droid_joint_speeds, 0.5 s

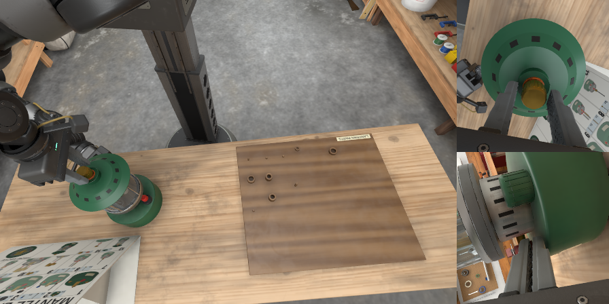R joints 44 34 -98 94 11 3 -42, 476 -13 85, 35 89 -30, -11 -28 -96, 3. L joints 108 1 -112 86 -70 20 106, 535 32 298, 0 0 -100, 93 37 0, 35. Torso joints 931. Base. Camera 651 413 735, -43 -13 -89, -17 98 -6

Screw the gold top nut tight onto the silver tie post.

[0.00, 0.00, 0.00, 0.00, 0.00, 0.00, 0.00, 0.94, 0.00, 0.00, 0.00, 0.00, 0.00, 0.00, -0.01, 1.00, 0.000, 0.000, 0.000, 0.000]
